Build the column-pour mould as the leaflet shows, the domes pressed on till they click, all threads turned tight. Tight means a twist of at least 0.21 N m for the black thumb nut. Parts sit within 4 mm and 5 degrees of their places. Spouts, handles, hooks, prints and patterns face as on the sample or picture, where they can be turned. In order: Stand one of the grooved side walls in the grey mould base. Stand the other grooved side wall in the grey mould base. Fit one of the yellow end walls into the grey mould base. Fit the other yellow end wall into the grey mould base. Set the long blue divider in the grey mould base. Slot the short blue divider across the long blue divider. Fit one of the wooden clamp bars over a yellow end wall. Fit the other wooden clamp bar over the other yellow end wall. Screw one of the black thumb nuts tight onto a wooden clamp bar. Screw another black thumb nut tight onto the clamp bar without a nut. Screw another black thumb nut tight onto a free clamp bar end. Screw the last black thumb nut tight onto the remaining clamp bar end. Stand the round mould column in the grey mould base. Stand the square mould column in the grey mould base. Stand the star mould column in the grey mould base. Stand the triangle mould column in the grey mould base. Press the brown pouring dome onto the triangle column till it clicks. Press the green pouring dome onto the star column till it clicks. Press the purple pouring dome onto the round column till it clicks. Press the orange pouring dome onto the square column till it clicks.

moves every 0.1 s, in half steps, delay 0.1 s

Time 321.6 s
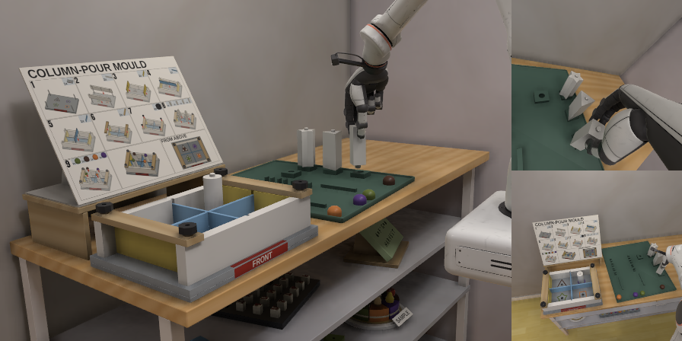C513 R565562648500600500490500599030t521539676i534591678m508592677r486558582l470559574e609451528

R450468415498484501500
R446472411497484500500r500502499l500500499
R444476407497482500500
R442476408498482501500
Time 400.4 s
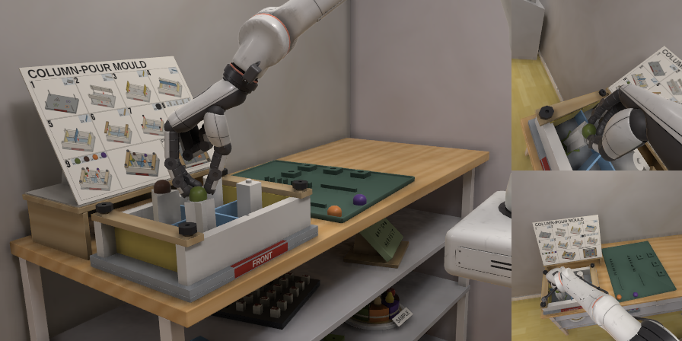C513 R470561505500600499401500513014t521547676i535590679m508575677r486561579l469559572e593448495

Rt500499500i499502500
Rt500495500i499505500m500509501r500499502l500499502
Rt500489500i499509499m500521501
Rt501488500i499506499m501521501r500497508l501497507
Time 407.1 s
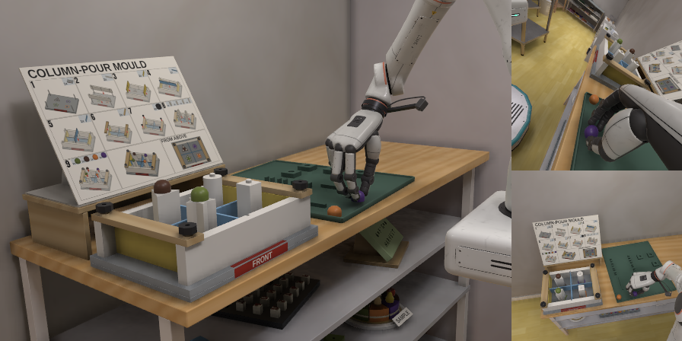C513 R555589588500600500420500440020t521545677i535586679m509586678r486558586l470557578e606458538

R444458469t502517495r500501496l500501497
R430456464
R421458458t503518495i497489496m500492497r499501497l500501497
R417460456500498503500r499502498
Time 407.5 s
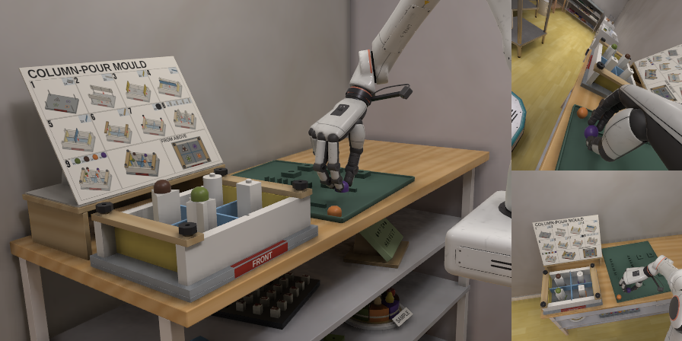C513 R541580582501600500420501440020t521545677i535586679m509586678r486559582l470559574e602454531

R416462454t503520494i497487496m499491496r499502498
R413460454t503523493i497486495m499490496
R413460454r500501499
R416462454t504523493r500501499
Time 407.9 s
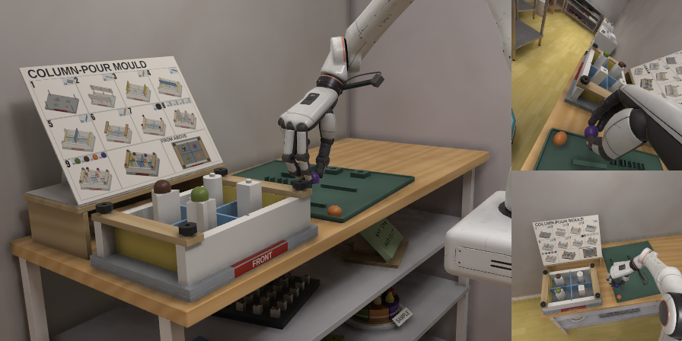C513 R523572572501600500421501439019t521545677i534586679m508585678r486560580l469559573e598453526

R413462454498498501500
R413464454
R413466454
R412466452
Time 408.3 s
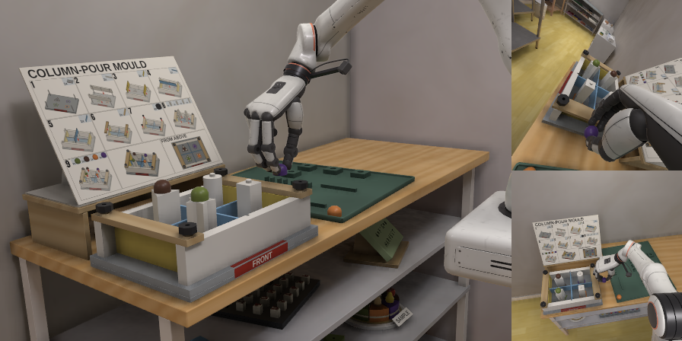C513 R504565562502600499421501438019t521545677i534586679m508585678r486561579l469559572e591454522

R414468455
R416472457
R421476458
R433482464
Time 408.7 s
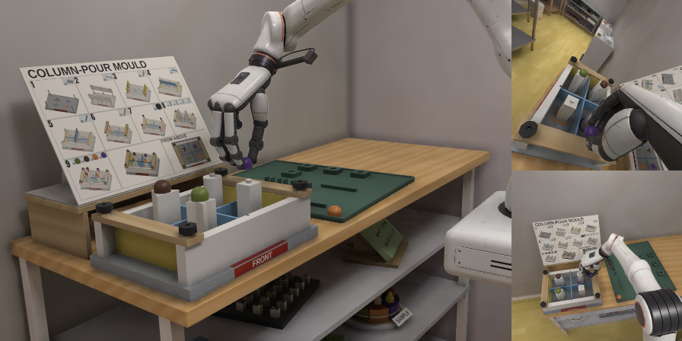C513 R485559553502600500422501438019t521545677i534586679m508585678r486561579l469559572e584457520

R446488472
R461494479
R474498487
R485502493
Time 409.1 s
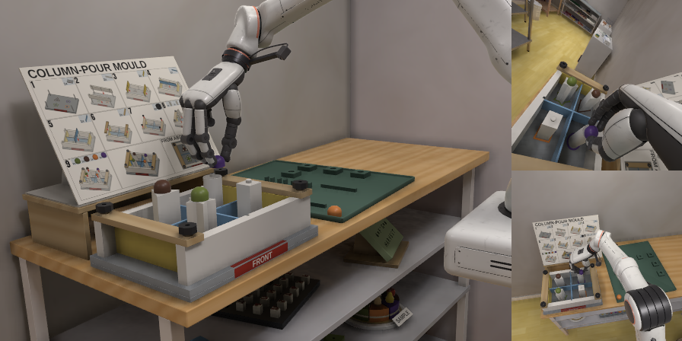C513 R473557546501600500421501438019t521545677i534586679m508585678r486561579l469559572e579460520

R496504498
hold
hold
hold
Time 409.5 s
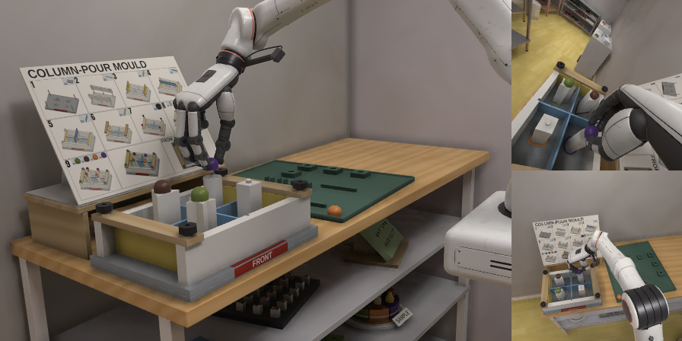C513 R472557546501600500421500438019t521545677i534586679m508585678r486561579l469559572e578460520

hold
R503498500500498500500
R504498502
hold
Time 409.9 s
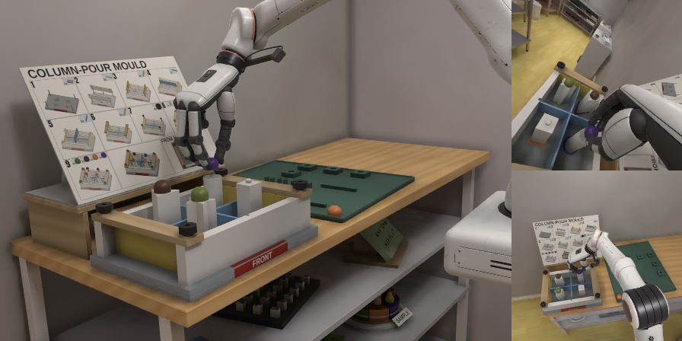C513 R472557546501600500422500437019t521545677i534586679m508585678r486561579l469559572e578460520

hold
R504496499
hold
R503498500
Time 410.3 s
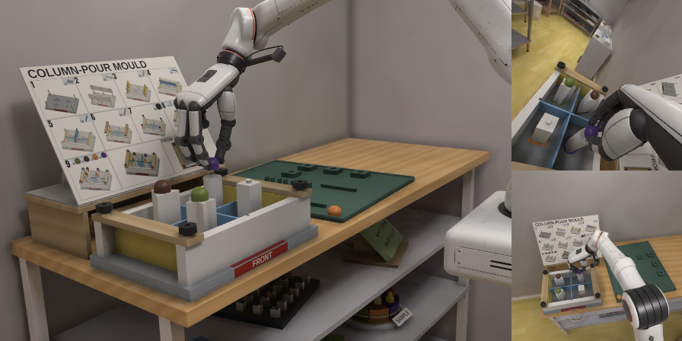C513 R472557546501600500422500437019t521545677i534586679m508585678r486561579l469559572e578460520

R503502500
R503506500
R504510499
R504514499
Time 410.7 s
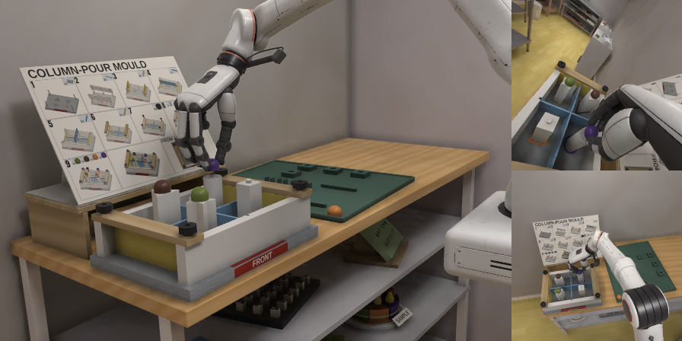C513 R472559546501600500422500438019t521545677i534586679m508585678r486561579l469559572e578461520

R504514499
R503512500
R503510500
R502506499
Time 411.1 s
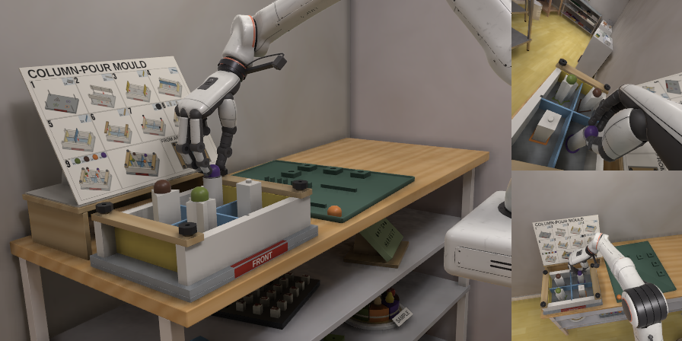C513 R472562546501600499422500437019t521545677i534586678m508585678r486561579l469559572e577461521

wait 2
R504506499
hold
Rt504527491i497484494m500489495
R503512500t505536486i497480492m500485493
R503520500t505537486i496479492
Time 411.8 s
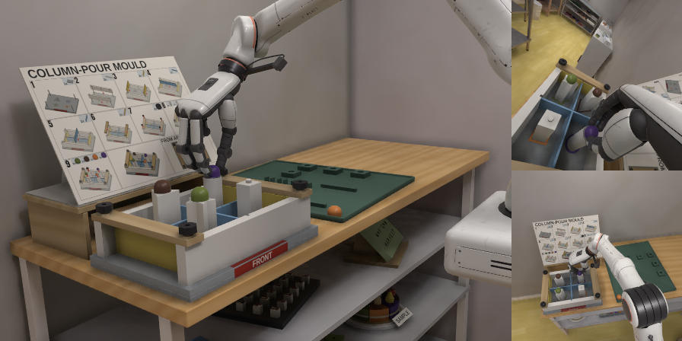C513 R472562546500600499422500438019t521545677i534586678m509585677r486561579l469559572e577461521

R504526499
R504534499t504537485i496481493m499484492
R504536499
R504538499
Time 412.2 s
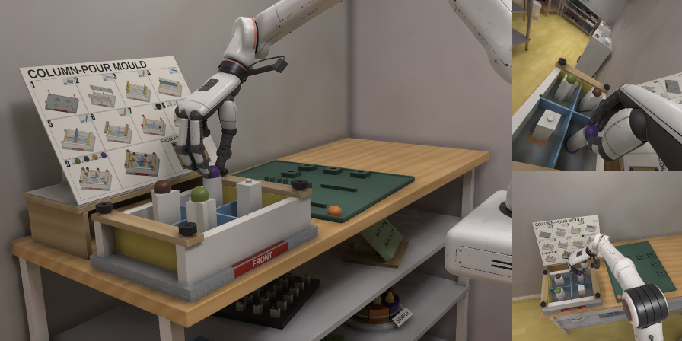C513 R472562546499600499422499438019t521545676i534585678m509585677r486561579l469559572e577461521

R504538499500500497500
hold
hold
R504526499
R504516499
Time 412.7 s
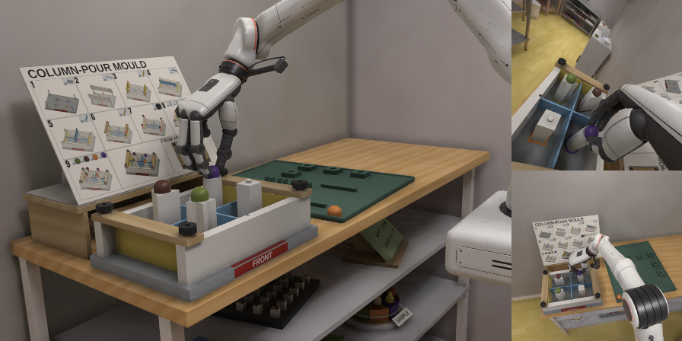C513 R472562546499600499422499438019t521545676i534585678m509585677r486561579l469559572e577461521

R504506499
R504496499
R503490498
R503484498
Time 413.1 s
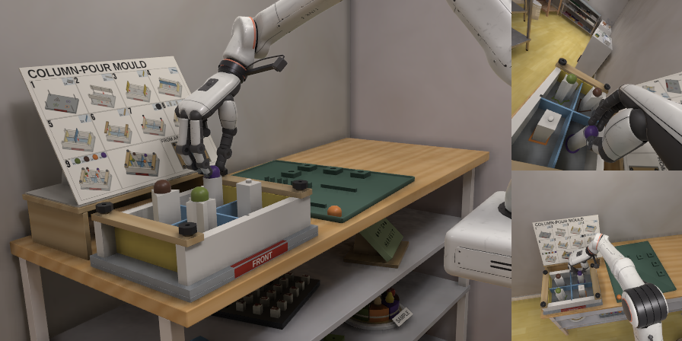C513 R472562546500600499422500438019t520545676i534585678m509586678r486561579l469559572e578461520

R504484499
hold
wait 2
R503500500
R503502500
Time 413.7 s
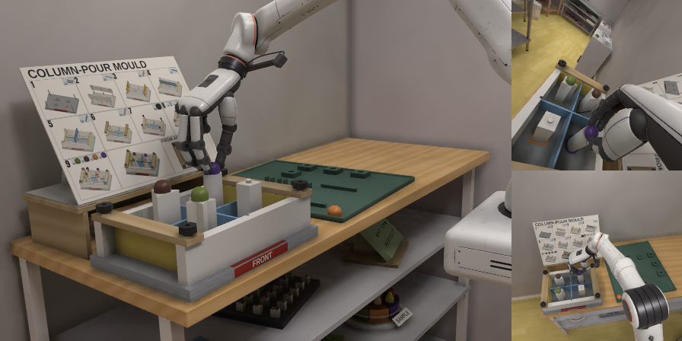C513 R472560546500600499422500438019t520545676i534585678m509586678r486561579l469559572e578461520

R503506500
R503508500
R503506500
R503502500
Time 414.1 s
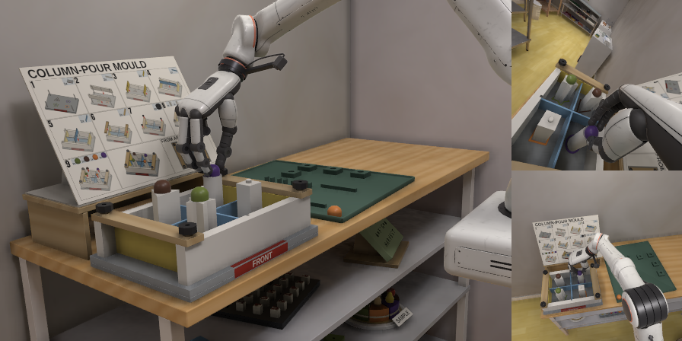C513 R472562546500600499422500438019t520545676i534585678m509586678r486561579l469559572e577461520

Rt507537486m499482492
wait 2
R504502499t503519494i498490497m499491496
Rt499500500i500499500m499500500
Rt500499500i500501500m500501500
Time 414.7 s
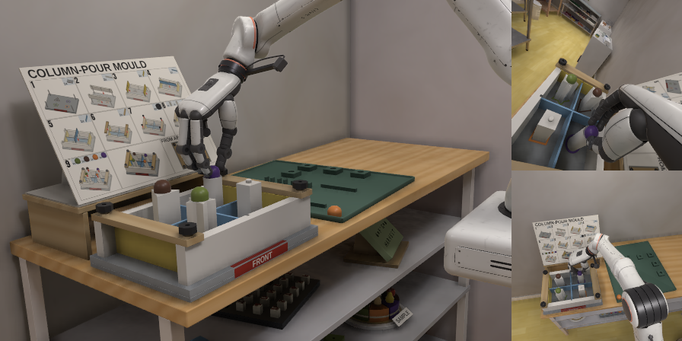C513 R472562546500600499422500438020t520545676i535586678m509586678r486561579l469559572e578461520

R502502499t500499500i500502500m500502500
Rt500499500i500502500m501503500
Rt500498500i500503500m500504500
Rt501493500i499509500m500508500r500498505l501498503
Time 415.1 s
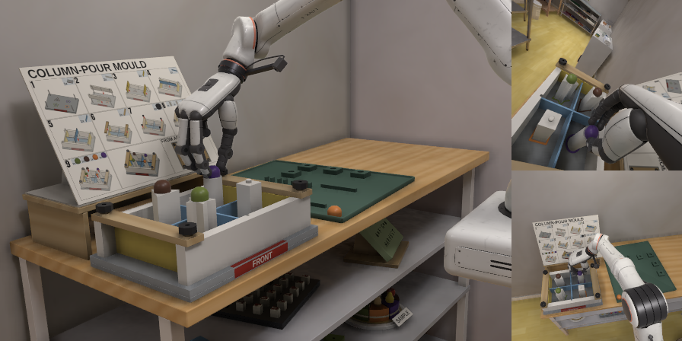C513 R472562546501600500422500438026t519542676i535588678m509589678r486561579l469559572e577461520

Rt502493500l501496505
Rt502495500i499505500r500498510l501497508
Rt501500500m500501500r500498507l500499504
R503492500r500500505l501500502
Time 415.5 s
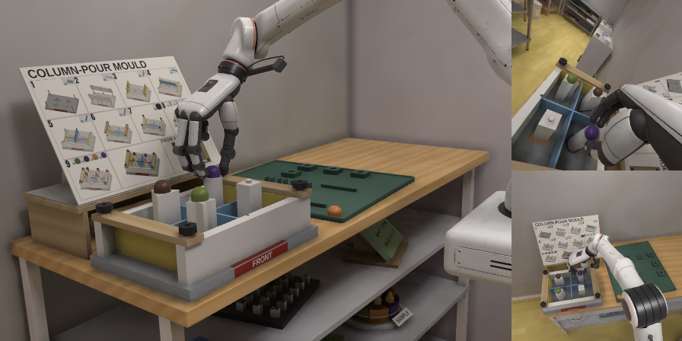C513 R472562546501600500422500438039t521536676i534596678m509596678r486558589l469556580e577461520

R503486500t500502500r500500503l501500502
R506478501500502500500r500500503
R507474503500504500500l500500502
R511472502500508500500r500499502l500500503
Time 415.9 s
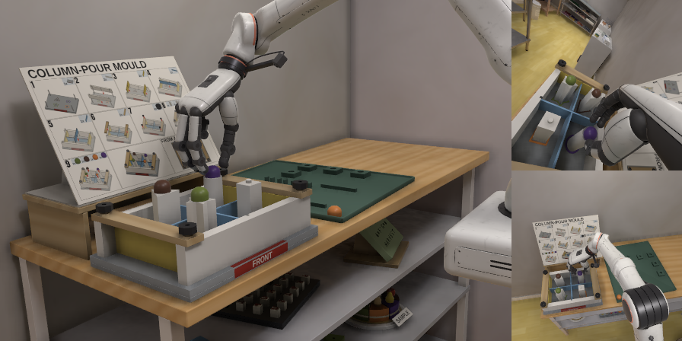C513 R473559546501600500421500439037t521538676i534596678m509595678r486558592l470556582e579460520

R515474504500514500500
R522476507500522500500
R527482508500528500500
R533490508500532500500
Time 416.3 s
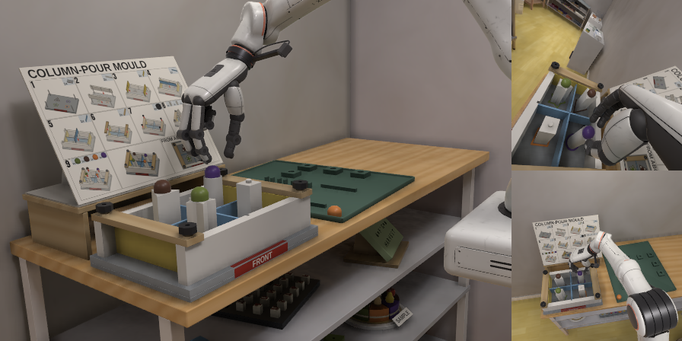C513 R477554547501600499412500452037t521538676i534596678m509595678r486557593l470556584e585455516

R534502510501534502500
R535508512501538502500
R537510511500538500500
R537510511502538499500
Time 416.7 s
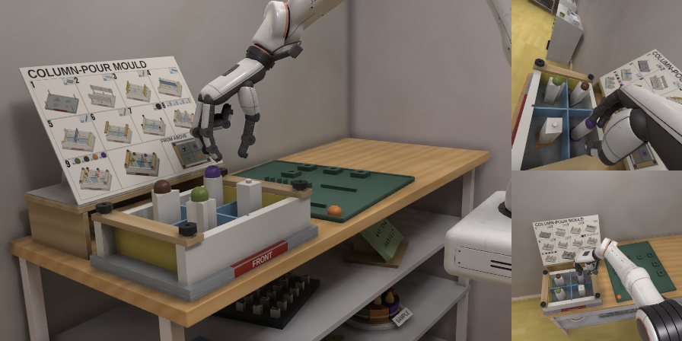C513 R484556550500600499402500478037t521538676i534596678m509595678r486557593l470556584e594450511

R537512511502538499500
R537512511502538499500
R537514511502538499500
R537514511502538499500
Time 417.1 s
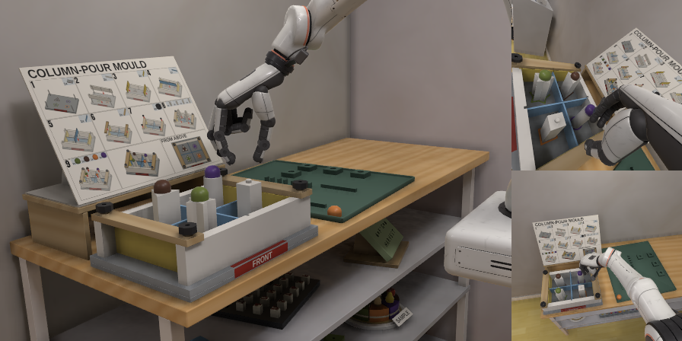C513 R491559552500600499400500507037t521538676i534596678m509595678r486557593l470556584e602446506

R537516511503538500500
R534514510503538500500
R534514510502536499500
R533514508500534497500
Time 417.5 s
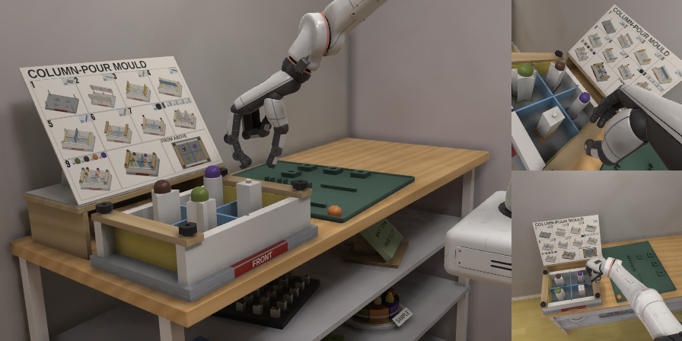C513 R498562555499600499406500535037t521538676i534596678m509595678r486557593l470556584e607444502

R530514508502530499500
R527512508502528499500
R526510509502528499500
R526512509502528499500
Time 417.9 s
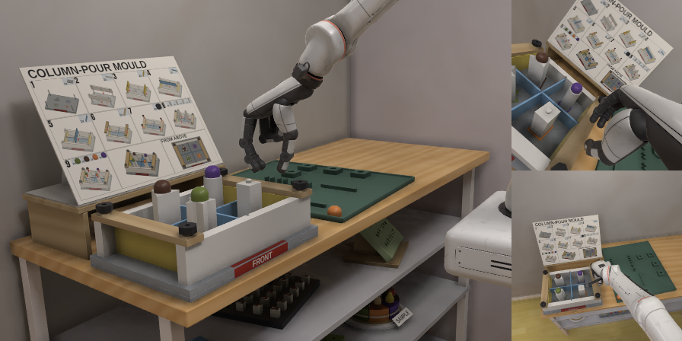C513 R504565556499600499417500555037t521538676i534596678m509595678r486557593l470556584e610444500

R527512508500528497500
R529512509500528497500
R531514512502532499500
R533516511502534499500
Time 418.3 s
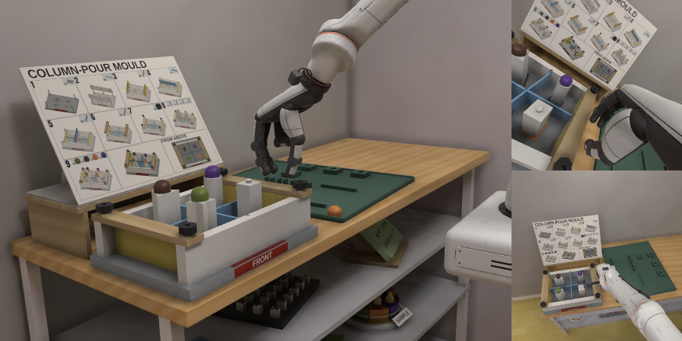C513 R510568558499600499431500572037t521538676i534596678m509595678r486557593l470556584e611443498

R534516513503536498500
R535518515503538498500
R535520515500540497500
R535522512500540497500
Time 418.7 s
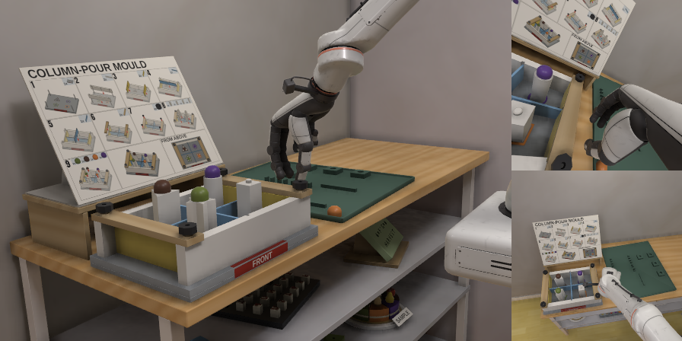C513 R517572561499600499454500589037t521538676i534596678m509595678r486557593l470556584e611443498

R535522512500540497500
R536522513502538499500
R536522513502538499500
R535522512500540497500
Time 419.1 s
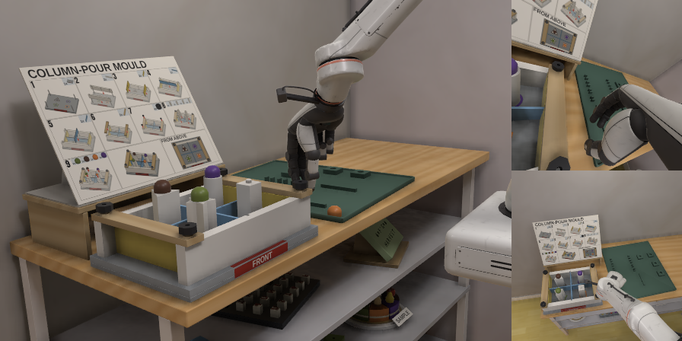C513 R525577563499600499481500598037t521538676i534596678m509595678r486557593l470556584e607444499

R535522512500540497500
R535522512500538497500
R536522513500538497500
R535522512500538497500
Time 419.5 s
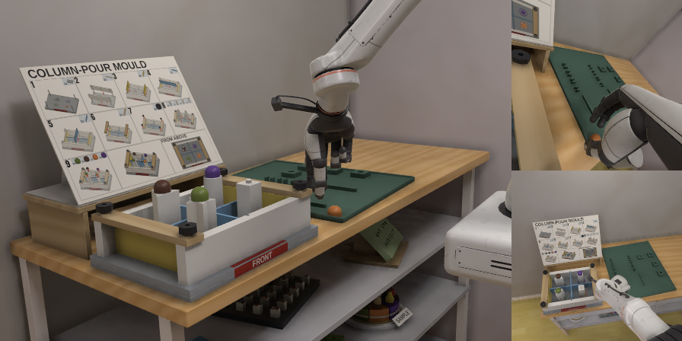C513 R532582566499600500511500599037t521538676i534596678m509595678r486557593l470556584e602446502

R531520510502534499500
R529516509500530500500
R523512508500524500500
R518510504499518498500
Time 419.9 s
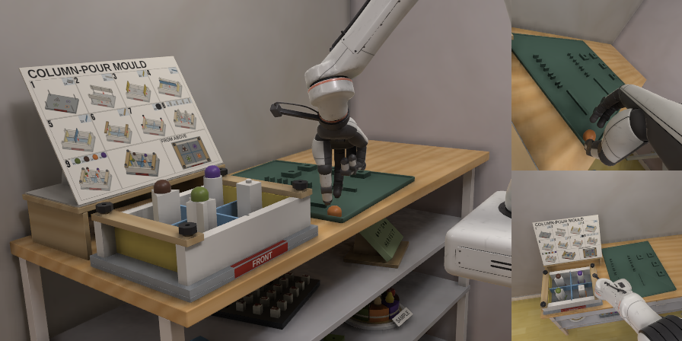C513 R538586568499600500533500594037t521538676i534596678m509595678r486557593l470556584e598447504

R512506504500512497500
R508504501502506499500
R504502499500502500500
hold
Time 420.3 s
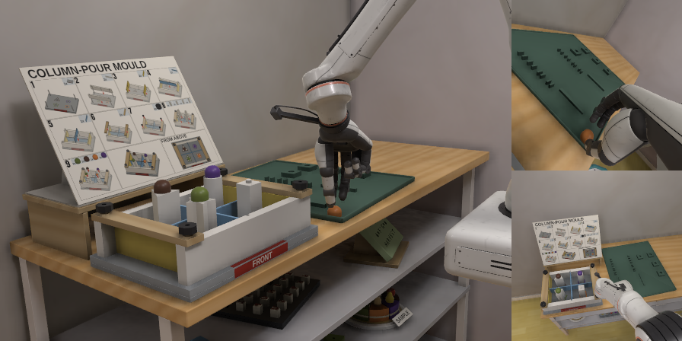C513 R540587568500600500539500592037t521538676i534596678m509595678r486557593l470556584e596448505

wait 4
R500498500
hold
hold
hold
R504506499
R508514497
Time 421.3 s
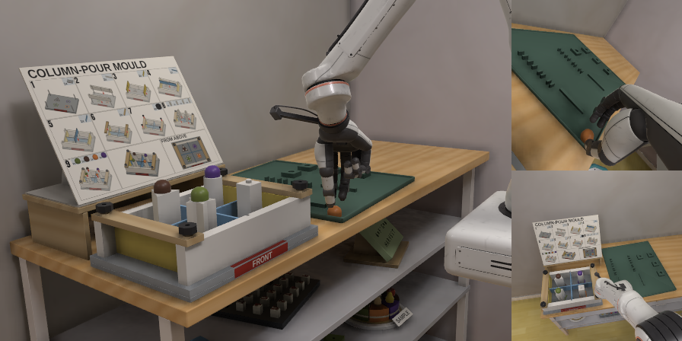C513 R539587568500600500538500592037t521538676i534596678m509595678r486557593l470556584e596448505

R508522497
R506524498
R504522499
R503514500
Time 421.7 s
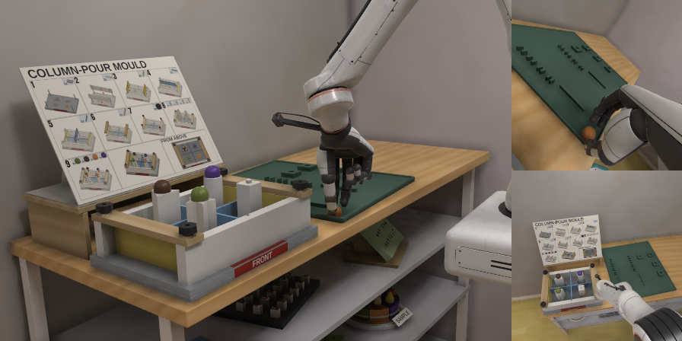C513 R540592568500600500538500592037t521538676i534596678m509595678r486557593l470556584e593449506

R503506500
hold
hold
hold
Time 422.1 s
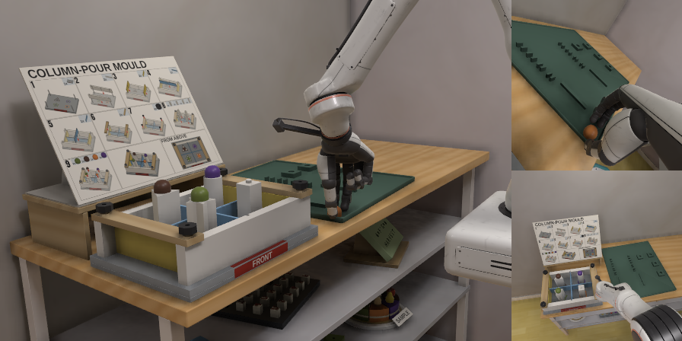C513 R541593568500600500538500592037t521538676i534596678m509595678r486557593l470556584e592449507

Rt500504500i500494499m500496500
Ri500494500
Rt500504500m500496500
Rt500505500i500496500m500496500
Ri500494500m500496500
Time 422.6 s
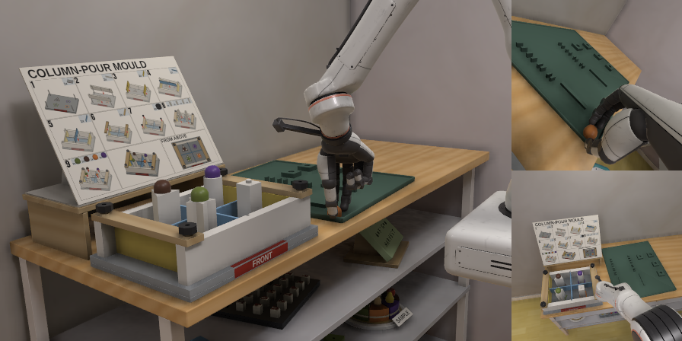C513 R541593568500600500538500592028t522541677i534589678m509591678r486557593l470556584e592449507

Rt500505500m500496500
Rt500500499i500500499m500496501
Ri500501499m500496500
Rm500495500
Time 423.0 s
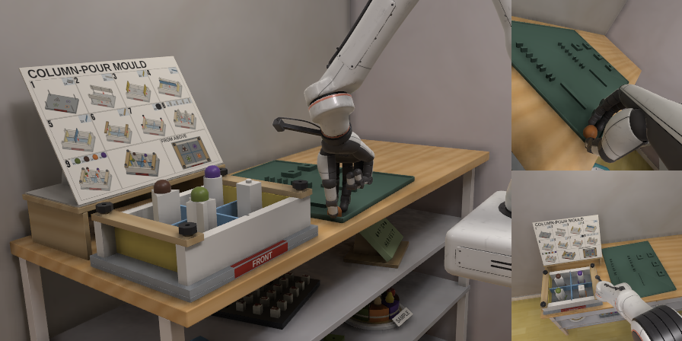C513 R541593568500600500539500592025t521541676i534589678m509586678r486557593l470556584e592449507

Rm500494499
Rm500499500
Rt501508498i499496499m500497498r500500499l501500499
Rt501515497i499493498m499495497r500500496l501501496
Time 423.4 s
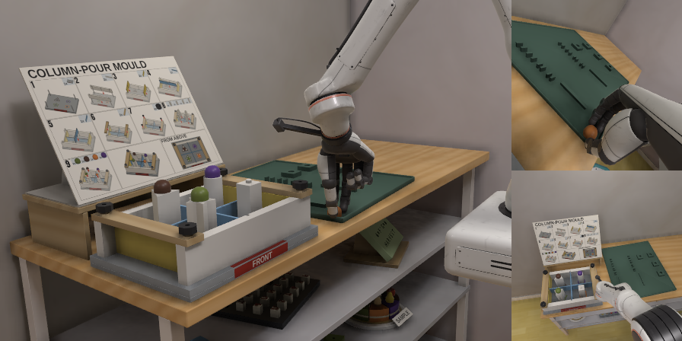C513 R541593568500600500538500592023t522541676i534588678m509583678r486557593l470556584e592449507

Rt500510498i499496499m500496498
R500496500t500511498i499495499r500500496l501501496
R499488498t501512497i499494498m500496498r500500496l501501497
R497476495500498500500t501513497i499493498m500495498r500500496l501501497
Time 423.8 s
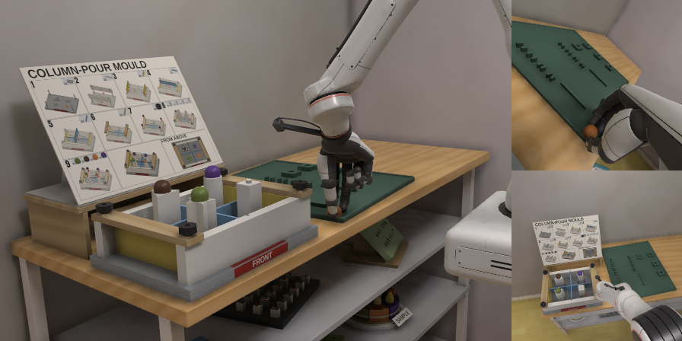C513 R540593568500600500539500592020t521544676i534588678m509582677r486557588l470557579e593449506

R489464491500494500500t501514496i498491497m499493497r500501496l500501497
R477452482500492500500r500501496l500500497
R470440475500490500500t501515496i498491497r499501496l500501497
R461430469500486500500t501516495i499490497m500493497r499501496l500501497
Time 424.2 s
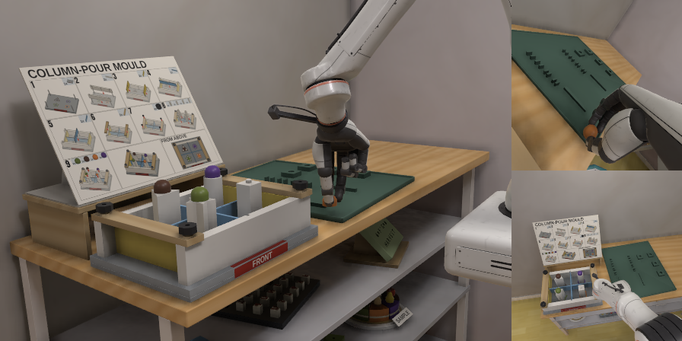C513 R536583564500600500533500594019t521544676i533588678m508582677r486558583l470558575e598447502

R451422461498482501500t501518495i499489497m500492497l500501497
R442426456498478501500t502520494i498488497m500491497r500502498l500501498
R435432450500476500500
R429440445499474498500t502521494i498488496r500502499
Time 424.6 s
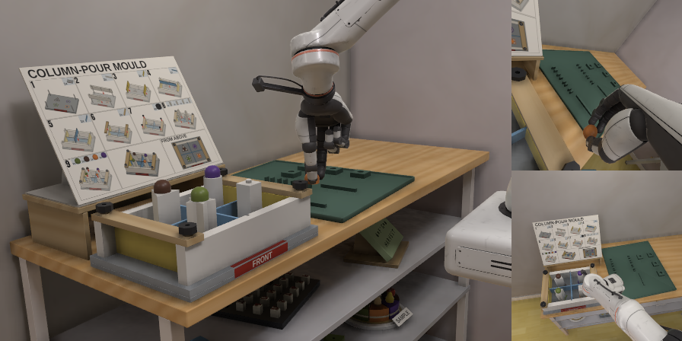C513 R523567555500600501518499598018t521545676i534587678m509581678r486559580l469559573e604445497

R422448442497472500500
R421460441498472501500
R418472440498472501500
R423480444498472501500
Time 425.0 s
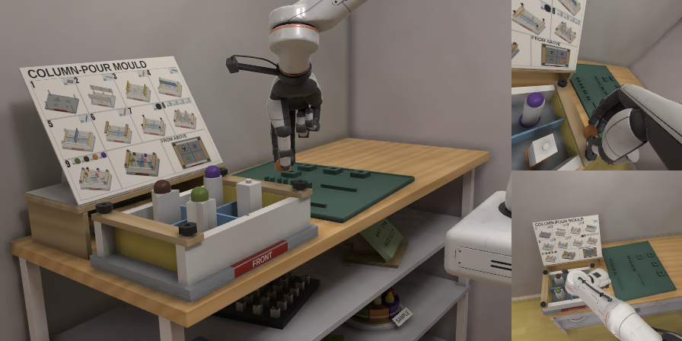C513 R506558542501600501498499600018t521545676i534587678m509581678r486560580l469559572e602445495

R433490450498474501500r499501499
R447496459497480502500
R459500470498486504500
R473502480500490503500
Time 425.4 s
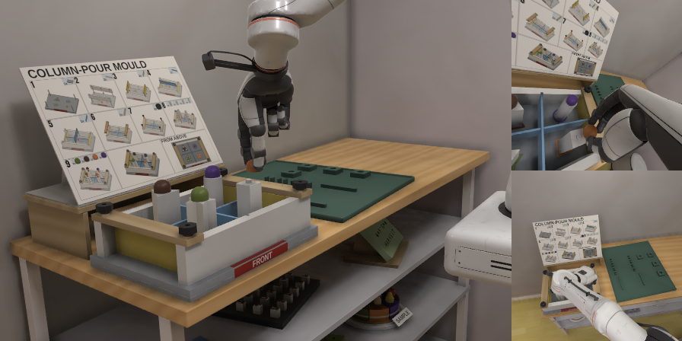C513 R494557533501600501483500599018t521545676i534587678m509581678r485561580l469560572e597446494

R489506491498494501500
R496506498
hold
hold
